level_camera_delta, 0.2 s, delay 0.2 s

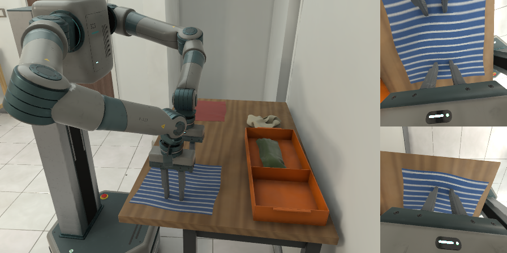R -54 611 733, 1 100 5, -98 0 21, 36. L -23 611 883, -1 100 -5, -98 0 20, 36. Base. Camera 625, 0 45 89, 100 1 0

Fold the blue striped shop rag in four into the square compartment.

R500503500500500500496 L500504499500500500497 B500500500
